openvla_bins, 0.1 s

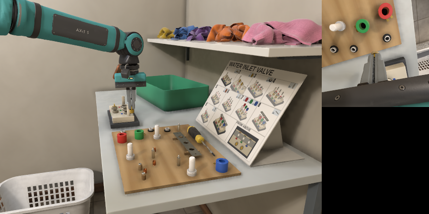R -110 -6 940, 1 96 27, -98 6 -17, 2. Camera 376, -1 -96 -28

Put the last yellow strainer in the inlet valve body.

116 124 146 128 125 128 0
